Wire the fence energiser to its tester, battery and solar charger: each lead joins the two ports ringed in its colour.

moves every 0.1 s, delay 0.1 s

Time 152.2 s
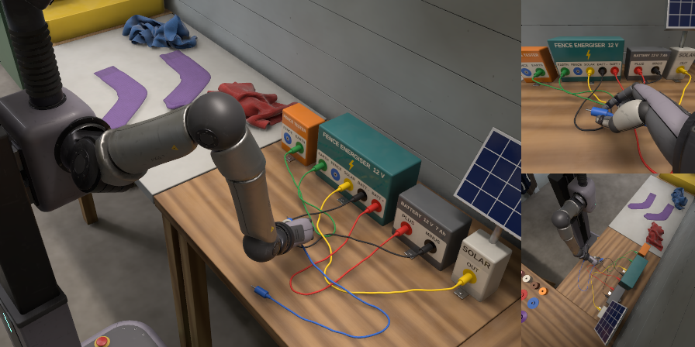C540 R518730479489566574599499516004t512529604i513552606m506538553r491536547e483632435

R509499545500536501500t502512497i502487496
R510499545499536501500t502512496
R510500545499536501500t502513496
R510500545499536501500
R509500546499536500500
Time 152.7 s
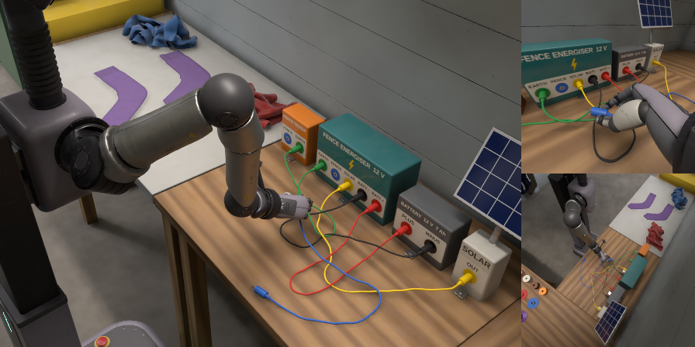C540 R524730496523566571595500470004t512529605i513552606m506538553r491536547e486632451

R509500547500537500500
R510502548500536500500
R515511545501532501500
R521520540501526501500
R523521532501517501500t501514496i502486495
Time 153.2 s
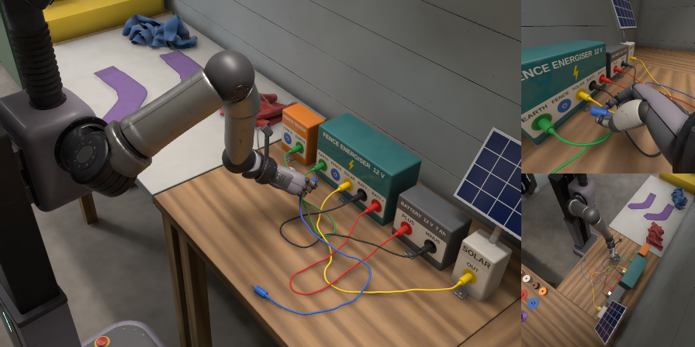C540 R530730514553566553571499430004t512529605i513552606m506538553r491536547e486637476

R521515523500510501500t501512496i502487495
R514508514t502513496i503486495
R507502507500502500500i502487496
Rt502513496
hold
